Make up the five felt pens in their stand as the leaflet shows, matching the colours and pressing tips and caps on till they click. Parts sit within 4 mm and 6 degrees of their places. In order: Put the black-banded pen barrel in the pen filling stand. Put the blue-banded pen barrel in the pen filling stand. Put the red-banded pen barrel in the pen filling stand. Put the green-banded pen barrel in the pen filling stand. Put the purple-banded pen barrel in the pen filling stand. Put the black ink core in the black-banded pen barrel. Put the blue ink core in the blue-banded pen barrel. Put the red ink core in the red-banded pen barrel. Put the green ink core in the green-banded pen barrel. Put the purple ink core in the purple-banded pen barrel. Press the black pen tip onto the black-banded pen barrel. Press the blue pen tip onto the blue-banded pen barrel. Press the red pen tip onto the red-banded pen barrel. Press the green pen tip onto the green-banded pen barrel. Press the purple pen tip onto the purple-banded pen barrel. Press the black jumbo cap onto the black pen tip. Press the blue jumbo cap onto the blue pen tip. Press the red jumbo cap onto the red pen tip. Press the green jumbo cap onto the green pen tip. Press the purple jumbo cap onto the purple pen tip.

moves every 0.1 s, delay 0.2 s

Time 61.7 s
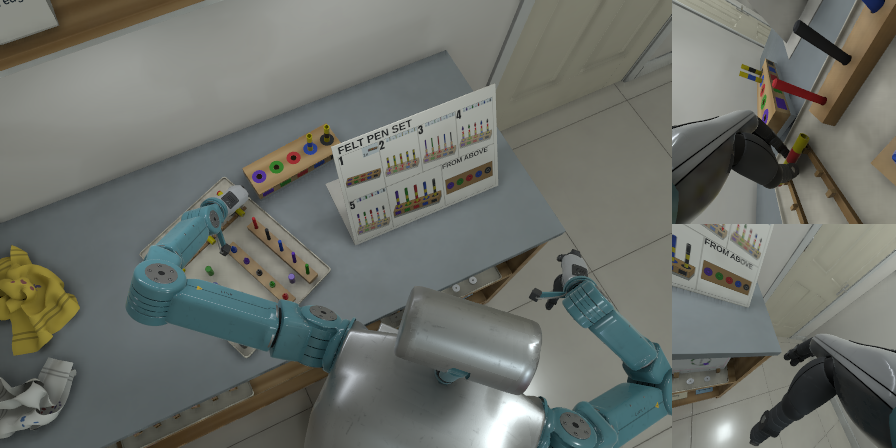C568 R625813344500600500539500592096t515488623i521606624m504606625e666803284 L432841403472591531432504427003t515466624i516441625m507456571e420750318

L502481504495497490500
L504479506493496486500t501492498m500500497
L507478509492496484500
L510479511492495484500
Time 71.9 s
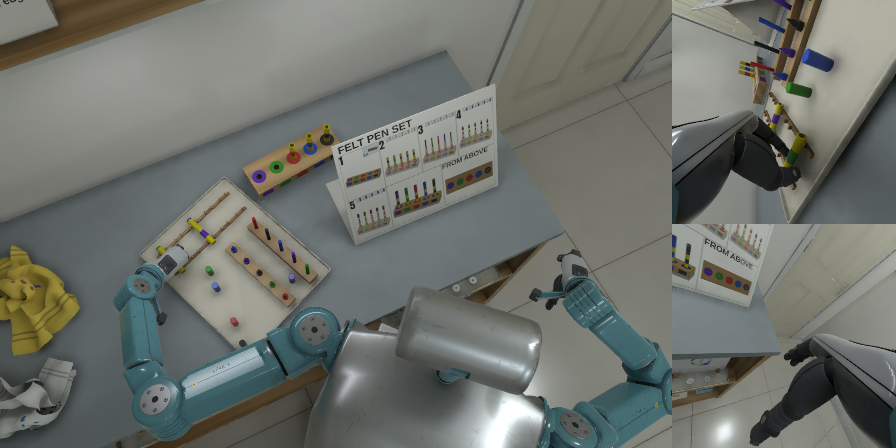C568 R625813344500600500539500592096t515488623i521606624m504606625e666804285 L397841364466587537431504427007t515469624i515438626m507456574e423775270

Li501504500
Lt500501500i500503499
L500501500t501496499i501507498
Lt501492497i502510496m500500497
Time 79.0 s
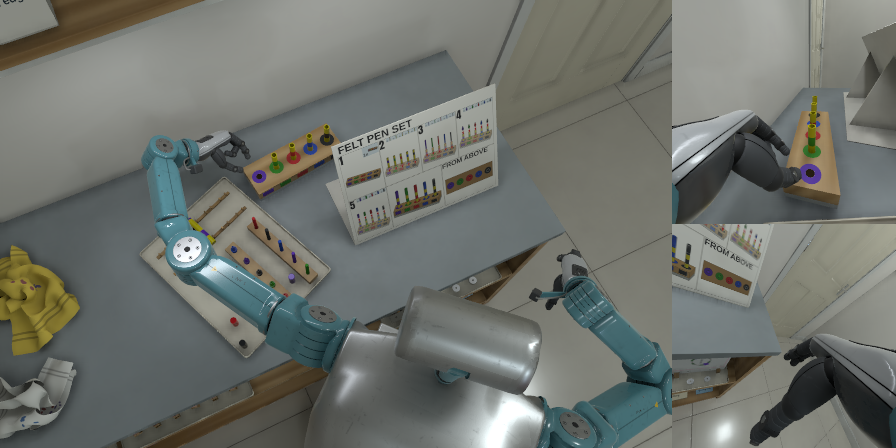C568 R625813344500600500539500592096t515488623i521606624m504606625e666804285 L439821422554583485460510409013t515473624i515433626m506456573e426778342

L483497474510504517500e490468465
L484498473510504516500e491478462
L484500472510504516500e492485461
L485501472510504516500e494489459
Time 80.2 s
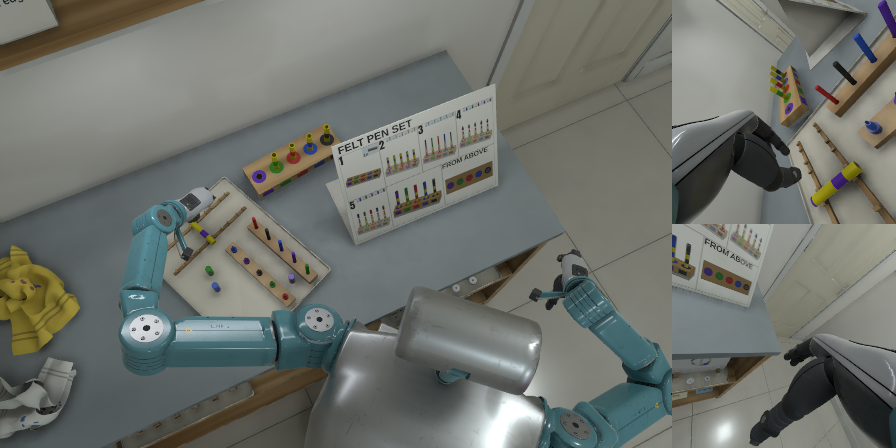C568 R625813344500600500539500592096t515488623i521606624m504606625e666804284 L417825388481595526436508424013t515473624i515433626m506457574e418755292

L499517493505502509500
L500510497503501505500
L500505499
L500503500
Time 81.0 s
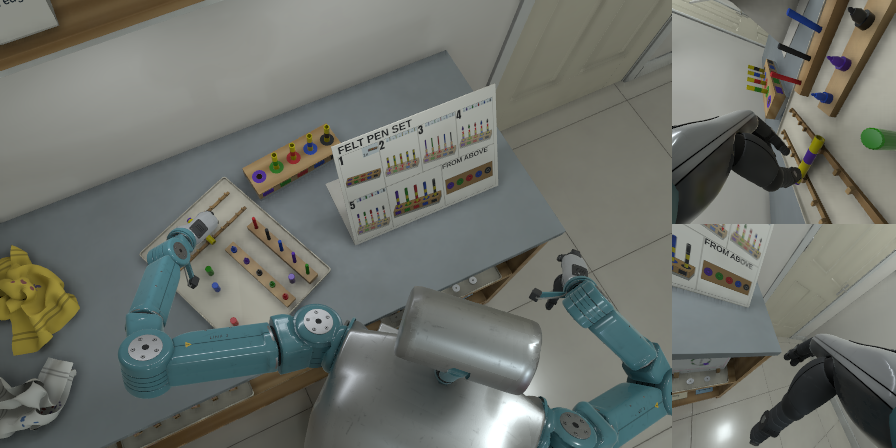C568 R625813344500600500539500592096t515488623i521606624m504606625e666804284 L415834383466587537432505427013t515473624i515433626m506457574e419757288

hold
L500507500
L500515500500500501500
L500516501
L500514500
L500509500
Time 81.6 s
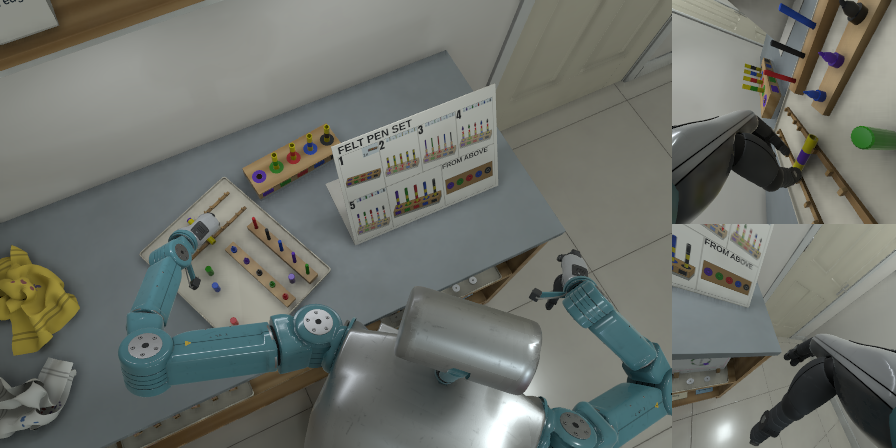C568 R625813344500600500539500592096t515488623i521606624m504606625e666804284 L415838383466586537432504427013t515473624i515433626m506457574e418758288

L500505500
hold
hold
Lt500497500i501504500
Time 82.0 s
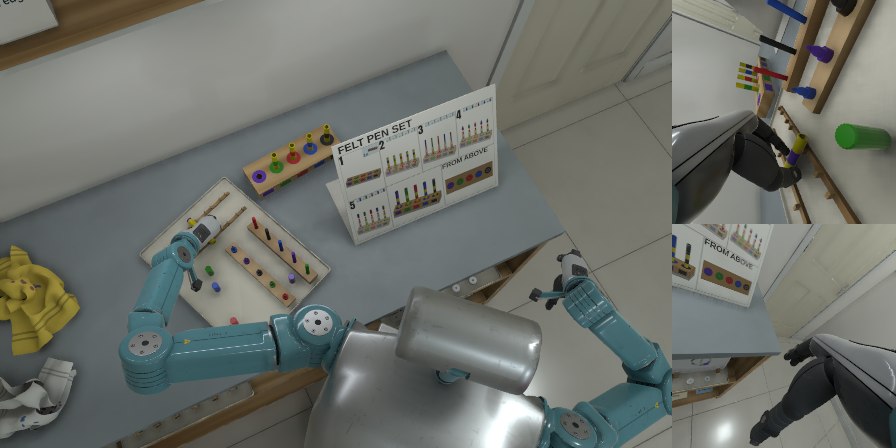C568 R625813344500600500539500592096t515488623i521606624m504606625e666804284 L415841383465586537432504427013t515473624i515433626m506457574e417761290

Lt500495500i501507500
hold
Lt499495500i500507500
Lt499496500i500507500
Lt500499499i500503499
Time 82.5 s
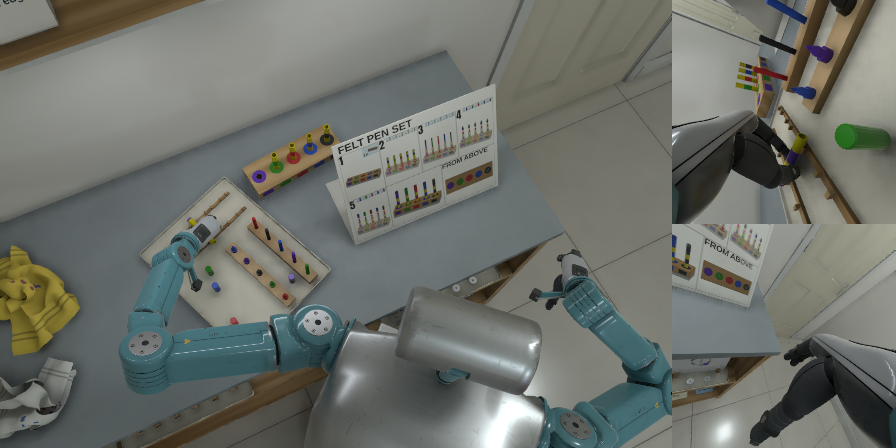C568 R625813344500600500539500592096t515488623i521606624m504606625e666804284 L415841383465586537432504427005t515468625i516440626m506457574e417761290

Lt501496498i501506497m500500499
Lt502491497i502509496m500500497
Lt501490497
L500495500500500499500m500500497
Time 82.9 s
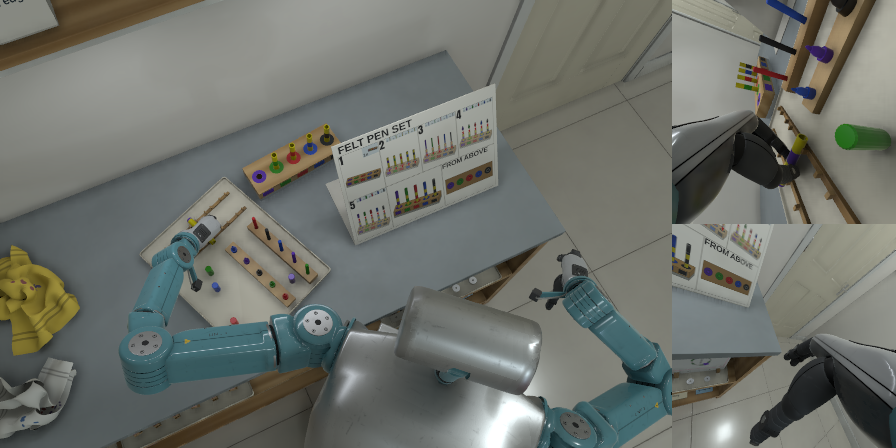C568 R625813344500600500539500592096t515488623i521606624m504606625e666804284 L415841383465586537432504427004t515468624i516442625m506456574e417761290

L500489500500499498500m500500497
L500484501500496494500m500500497
L500483502500493490500m500500497
L502482505500491486500
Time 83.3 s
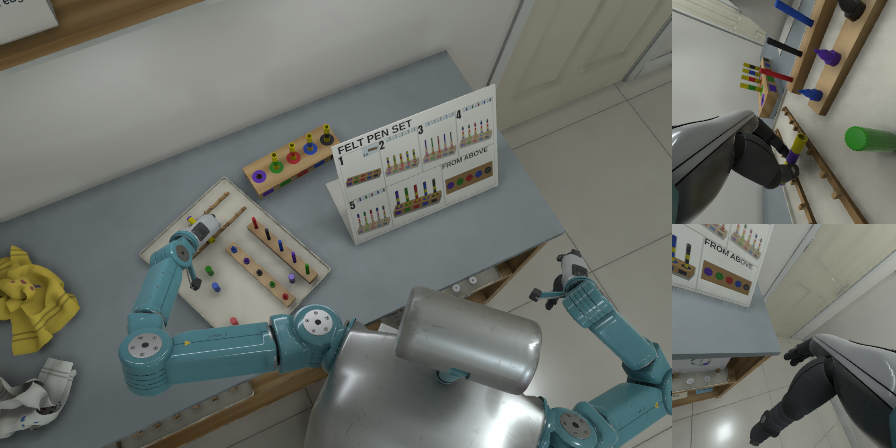C568 R625813344500600500539500592096t515488623i521606624m504606625e666804284 L415838383467587536433506426003t515467624i516442625m506456570e418760289

L505481507500490484500m500500497e501494501
L507481509500489483500e501492503
L507482510499489484500e501495504
L508484511500489484500t502491498m500500497e500500503
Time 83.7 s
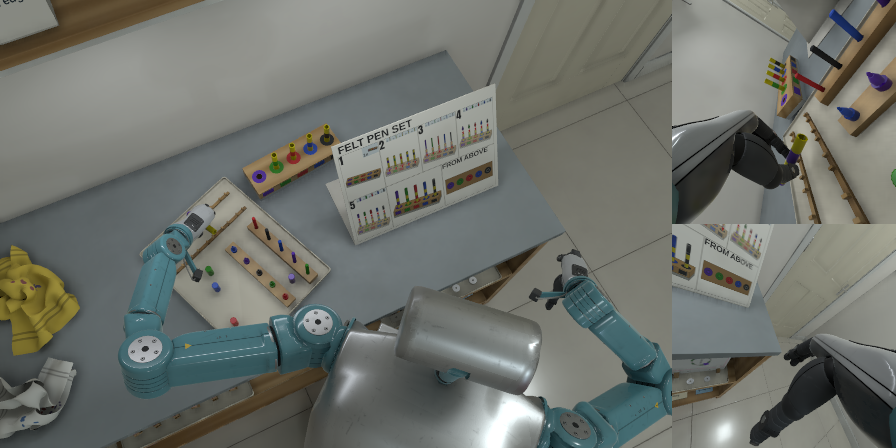C568 R625813344500600500539500592096t515488623i521606624m504606625e666804284 L417830386481593533446518418003t515467624i516442625m506456567e418758288

L509485512500489484500e499502503
L510486513500489483500e498503503
L511488513500489483500m500499499e498503505
L511489513500490484500e499503505
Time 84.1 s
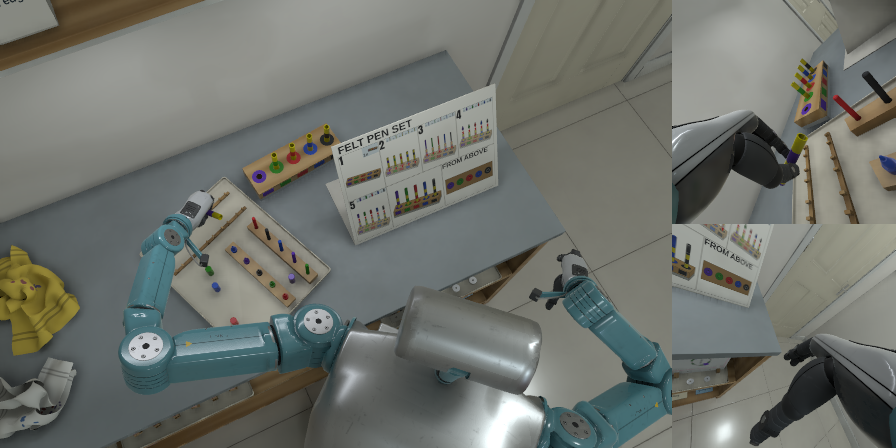C568 R625812344500600500539500592096t515488623i521606624m504606625e666804285 L421823390499595530466528410003t516467624i516442625m506456564e418757289

L511489513500490484500e499501506
L512490514500489484500e499500507
L512491514500489484500e499500507
L512492514501489484500e499500508
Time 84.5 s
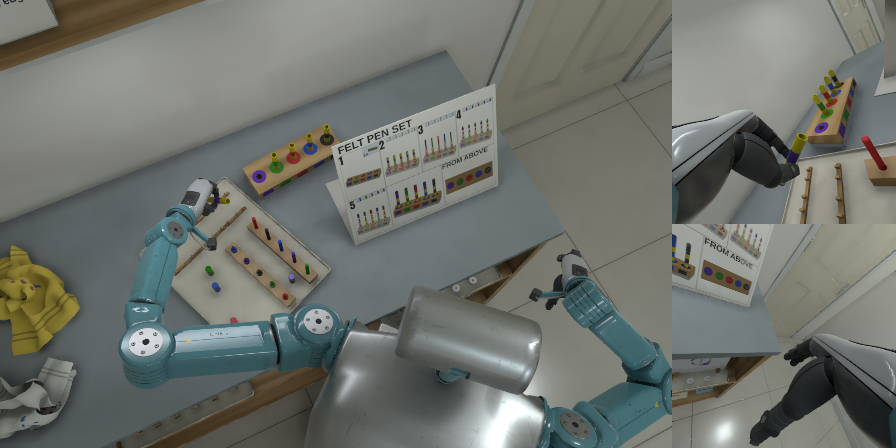C568 R625813344500600500539500592096t515488623i521606624m504606625e666804285 L427818396517593531489534407003t516467624i516442625m506455563e418758291

L513493514501489484500e499499508
L513494514500489483500e499498510
L513495514500489483500e500497511
L513495515500489484500e500495513
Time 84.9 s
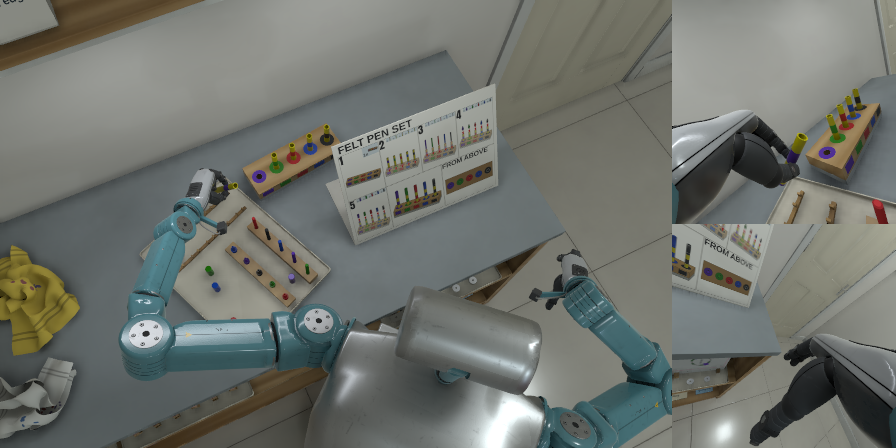C568 R625813344500600500539500592096t515488623i521606624m504606625e666804285 L433815402533587536512534407003t516467624i516442625m506455563e417757295

L514497515500490484500
L514498514500489484500
L514500515500489484500
L514503515500489484500e502493520
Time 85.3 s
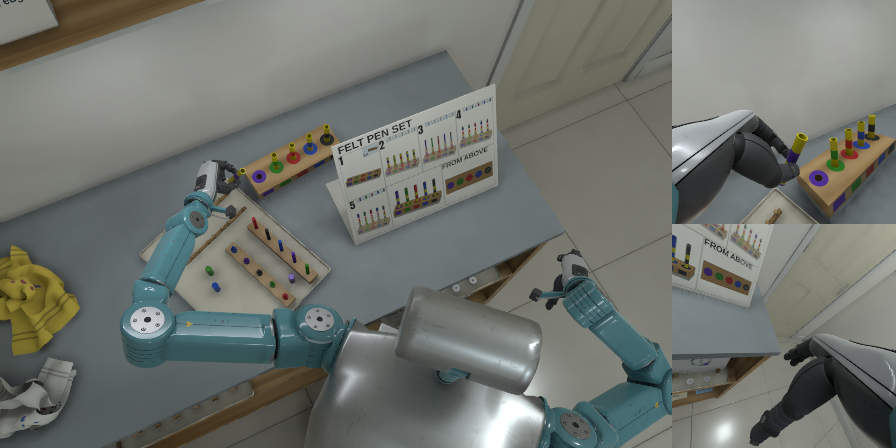C568 R625813344500600500539500592096t515488623i521606624m504606625e666804284 L439813409548577542534528410003t516467624i516442625m506455563e417756300

L514505514500489484500e503494522
L514509513500489484500e502500521
L512513511500490484500e500508518
L508515508500491485500e499513515
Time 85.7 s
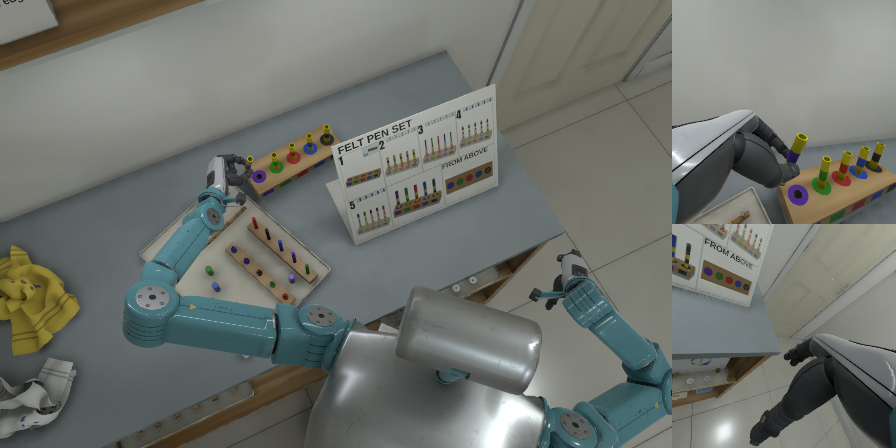C568 R625813344500600500539500592096t515488623i521606624m504606625e666804284 L445814415557565551554517418003t516467624i516442625m506455563e418753309

L504516505500491487500e498514510
L502512502500494491500
L501507500500497495500
L500504499
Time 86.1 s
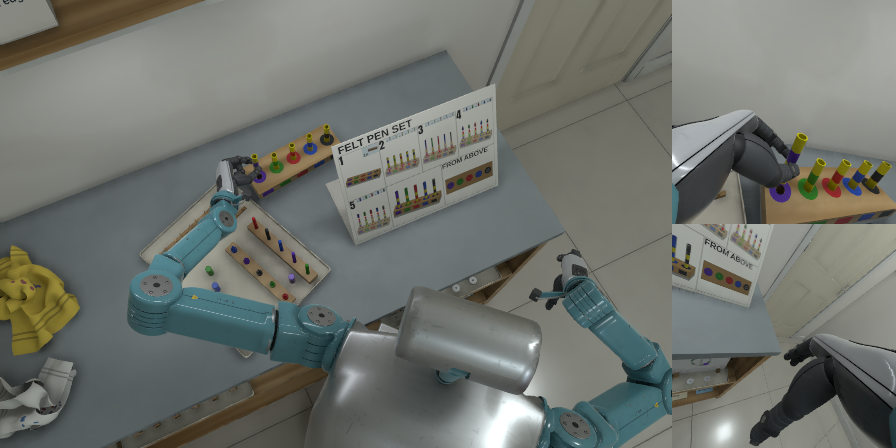C568 R625813344500600500539500592096t515488623i521606624m504606625e666804285 L448820419562552559567505426003t516467624i516442625m506455563e418757315

L500502500500499500500
hold
L500501500
hold
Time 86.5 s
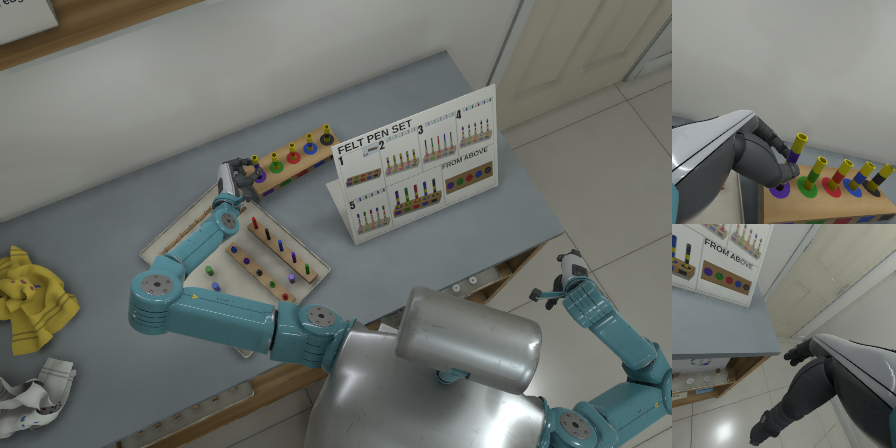C568 R625813344500600500539500592096t515488623i521606624m504606625e666804285 L449821419562550560568503427003t516467624i516442625m506455563e417759316

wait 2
L500500500499500499500
L500502500497500499500
L499504500
L500505500
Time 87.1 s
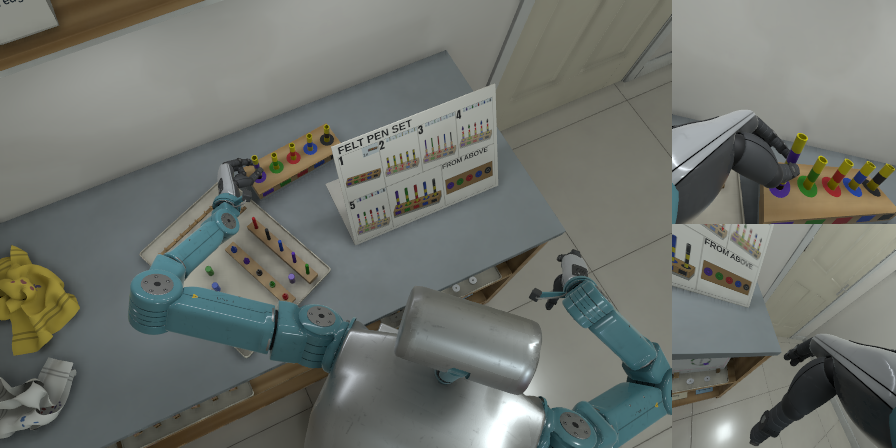C568 R625813344500600500539500592096t515488623i521606624m504606625e666804284 L449822419562551559568501427003t516467624i516442625m506455563e418759316

L500505500
L500506500
L501505500
hold
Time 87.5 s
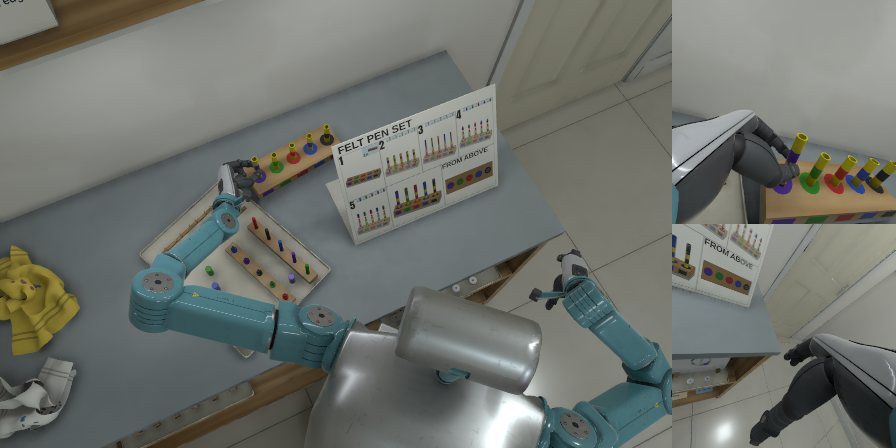C568 R625813344500600500539500592096t515488623i521606624m504606625e666804284 L448823419562551559568500427003t516467624i516442625m506455563e418759317

hold
hold
L499507500
L499514500
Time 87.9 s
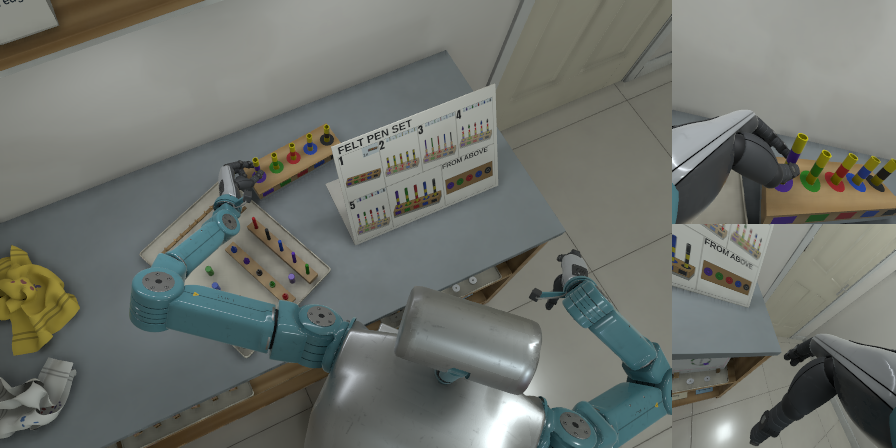C568 R625813344500600500539500592096t515488623i521606624m504606625e666804284 L449824419562551559568500427003t516467624i516442625m506455563e418760317

L500514500
L500511500t501493498i500506498
L500507500t500498499i500502499
L500503500t500501500i500499500
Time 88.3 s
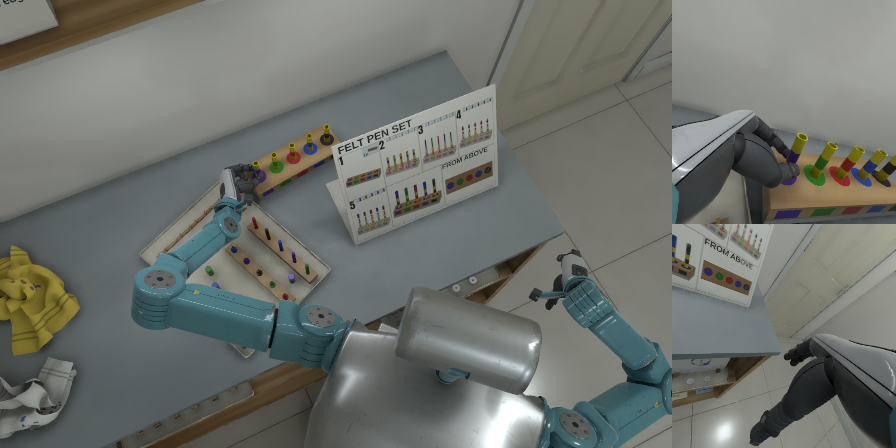C568 R625813344500600500539500592096t515488623i521606624m504606625e666804284 L448829419562551559568500427003t516467624i516442625m506455563e417762319

L500501500t500502500
Lt500502500i500498500
Lt500502500i500498500
Lt500504500i500494500m500500502
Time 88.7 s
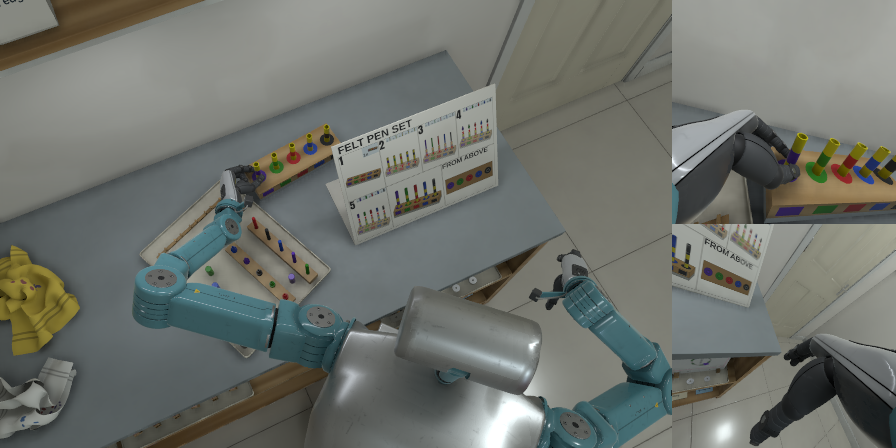C568 R625813344500600500539500592096t515488623i521606624m504606625e666804284 L448830419562551559568500427006t516469624i516440625m506455563e417763319

L498495498500501500500t500503500i499495500m500499504
L496490496500502501500i499496500m500500505
L495486495500505504500m500501507
L496485494500509508500
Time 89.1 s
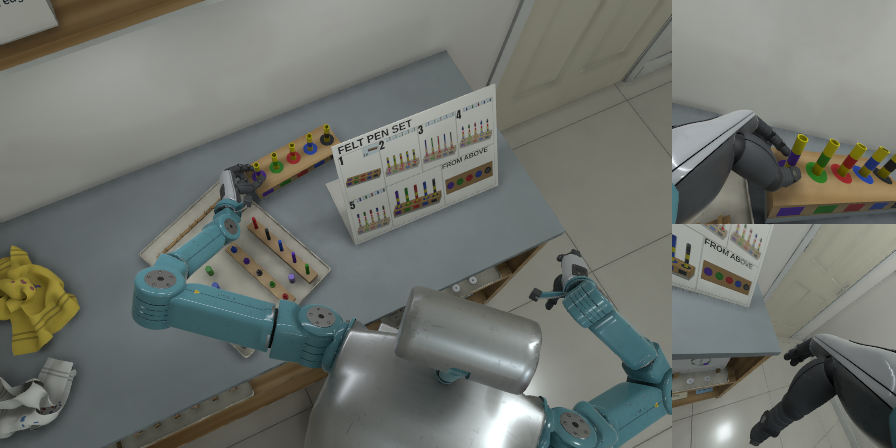C568 R625813344500600500539500592096t515488623i521606624m504606625e666804284 L448829418563552558568501426012t515472624i516435625m506455566e417763319

L496483492500513511500m500500503
L497482489500515512500t500497500i500503500m500500504
L499483487500515512500i500503499m500500503
L500484486500514513500t500493499i501507498m500501500
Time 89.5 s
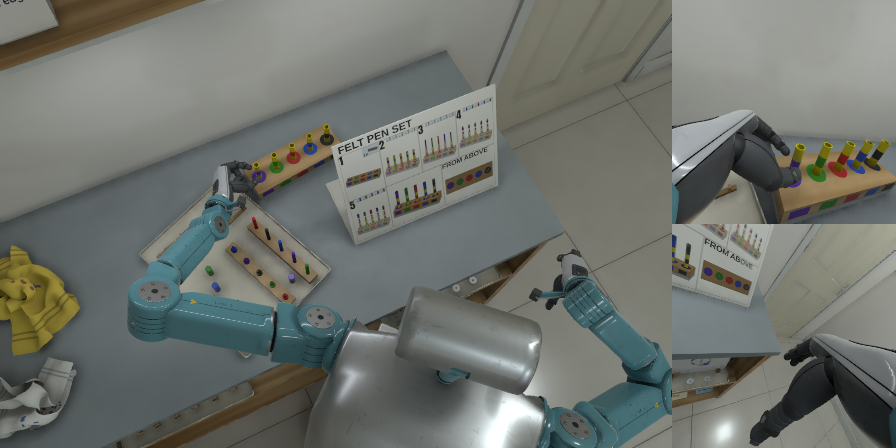C568 R625813344500600500539500592096t515488623i521606624m504606625e666804284 L446823415564560549556508417012t515472624i515434625m507456571e417760313

L502485485500515513500t500501500i500501500m500500501e498516476
L503485485501515512500t500498500i500503500m499500500
L505486484501515512500t499502501i499498501m500500502
L506488483500515513500t500498500i500501500m500500501
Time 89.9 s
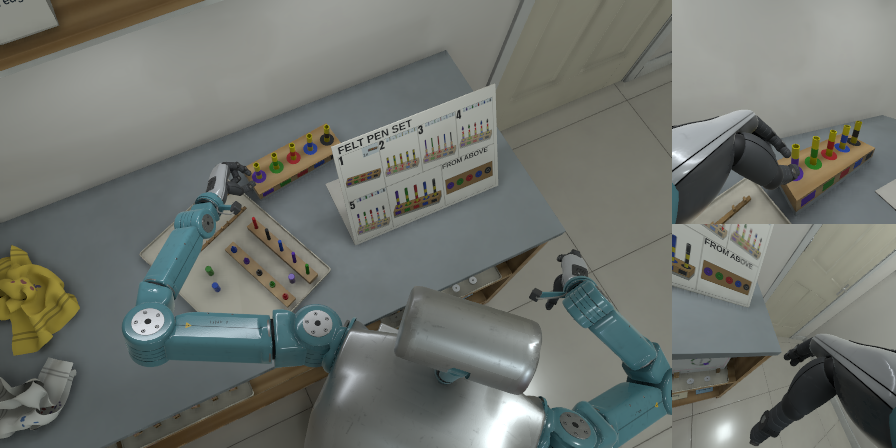C568 R625813344499600500539500592096t515488623i521606624m504606625e666804285 L446817408560572535534517408006t515469624i516438625m507456573e416765302

L507489483500515513500t500501500i500498500
L507490483500515512500
L508491482500515512500
L508492481500515512500
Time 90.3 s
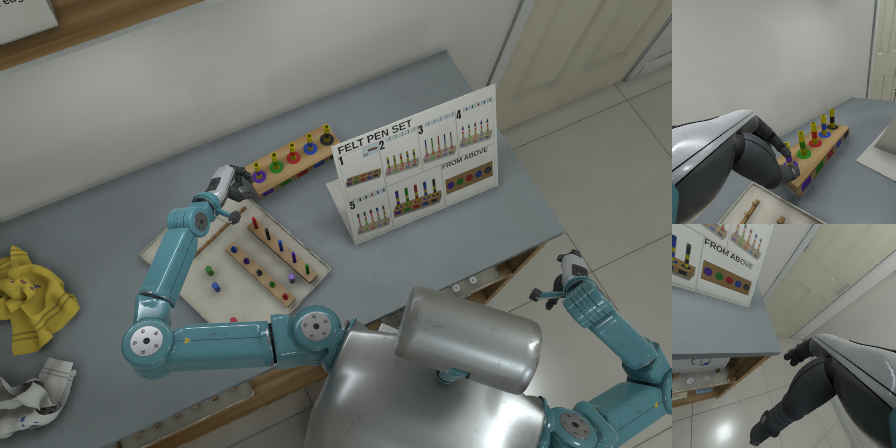C568 R625813344500600500539500592096t515488623i521606624m504606625e666804285 L449812401552582524510522403006t515469624i516438625m506456574e416768296

L508493481500515513500
L509495482500515513500
L510498481500515512500
L510500481500515512500
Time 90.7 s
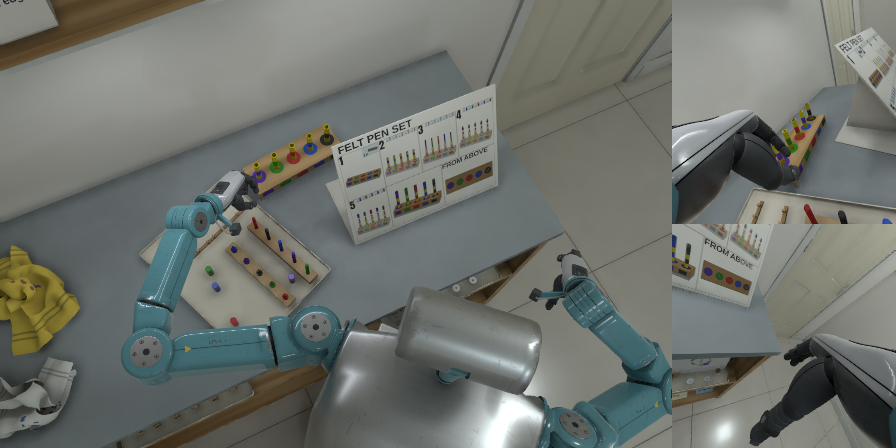C568 R625813344500600500539500592096t515488623i521606624m504606625e666804285 L451809392539591514484521404008t515470624i516437625m506456575e416768292

L510502481500515512500
L510505482500515513500
L509510485500515513500
L508514488500515512500
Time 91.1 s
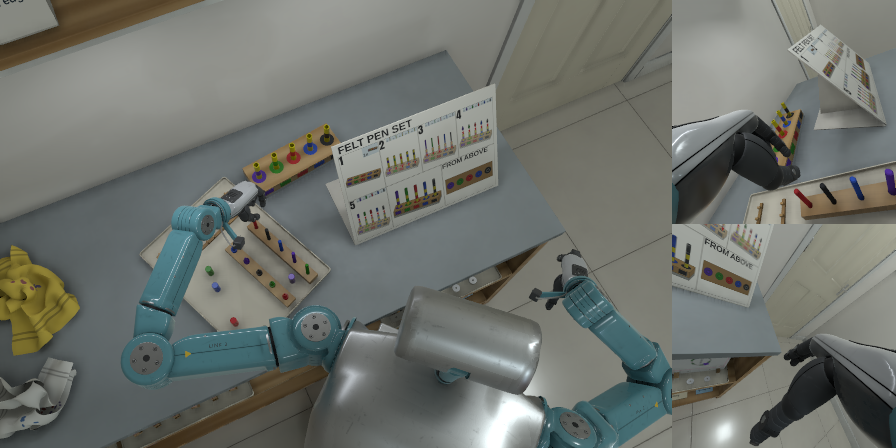C568 R625813344500600500539500592096t515488623i521606624m504606625e666804285 L455810384524597507460516410008t515470624i516437625m506456575e417767290

L506516491500513511500
L504515495500511510500
L503511497500508506500
L501506499500505503500
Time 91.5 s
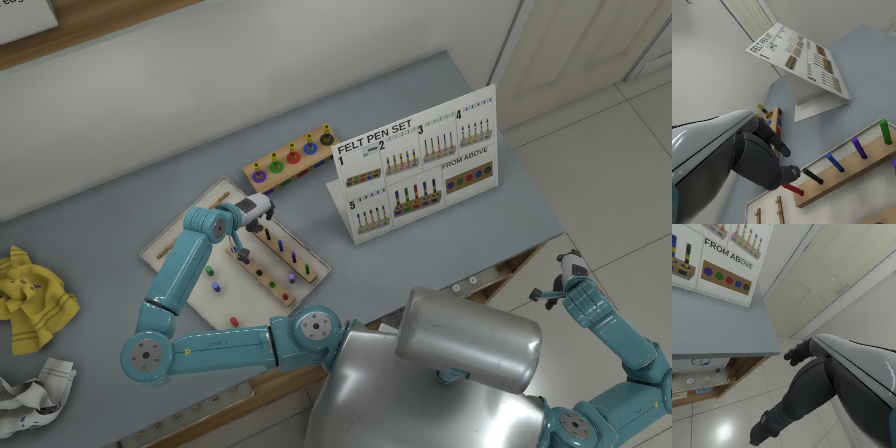C568 R625813344500600500539500592096t515488623i521606624m504606625e666804285 L458816379508600504440508420008t515470624i516437625m506456575e417766291

L500503500
L500502501
hold
L500501500
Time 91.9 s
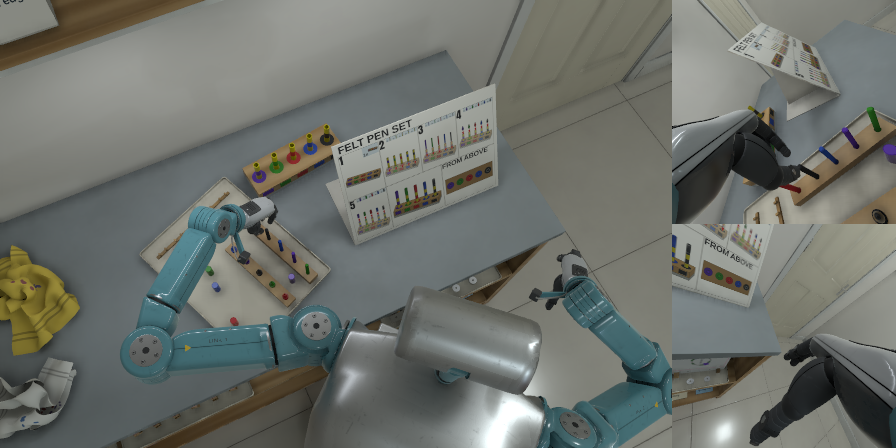C568 R625813344500600500539500592096t515488623i521606624m504606625e666804285 L458818378503600504435505424008t515470624i516437625m506456575e416766292

hold
hold
hold
L500507500
L500514500500500501500
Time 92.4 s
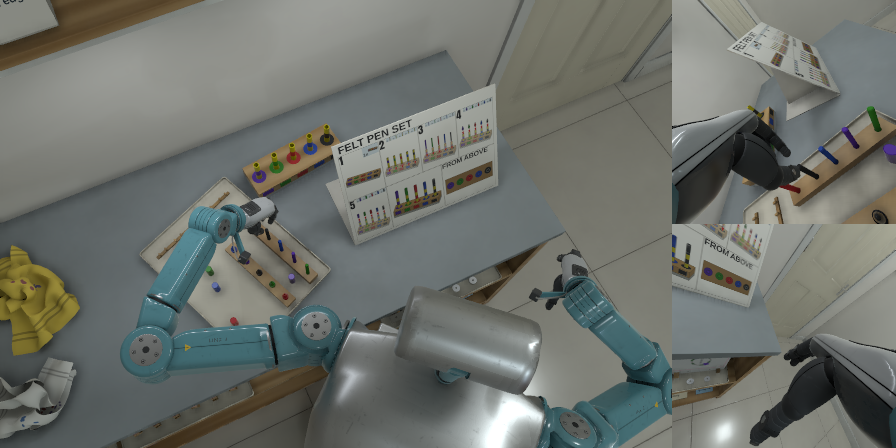C568 R625813344500600500539500592096t515488623i521606624m504606625e666804285 L458819378503600504435505424008t515470624i516437625m506456575e416766293

L500516500
L500513500
L500509500
L500505500
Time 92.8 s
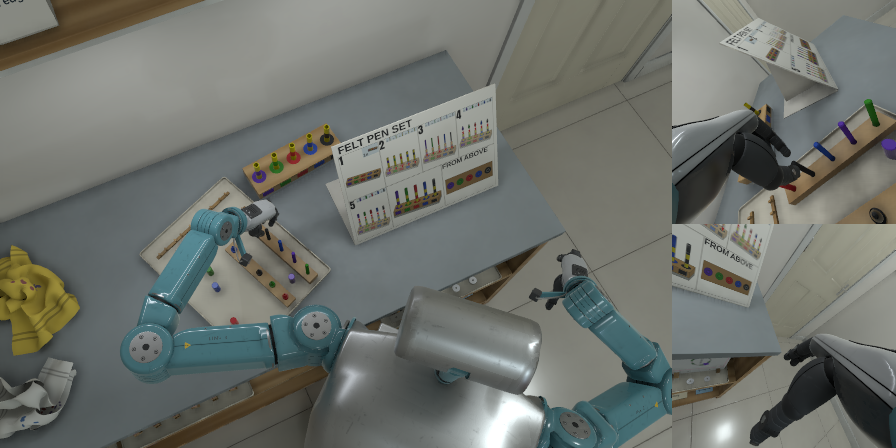C568 R625813344500600500539500592096t515488623i521606624m504606625e666804285 L458824378503600503435504424008t515470624i516437625m506456575e416766293

hold
hold
Lt500498500i500501500
Lt500496500i500503500
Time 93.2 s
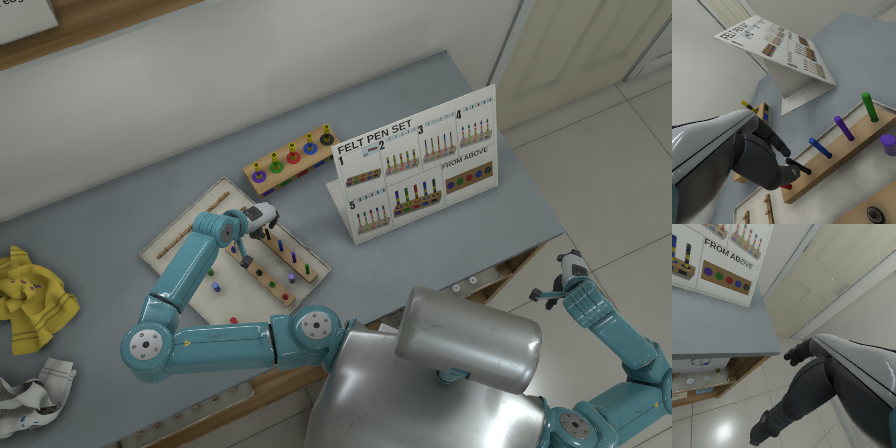C568 R625813344500600500539500592096t515488623i521606624m504606625e666804285 L458826378503600504435504424008t515470624i516437625m506456575e416766294

Lt500496500
Lt500496500i500503500
Lt500496500i500503500
Li500503500
Lt500496500i500503500
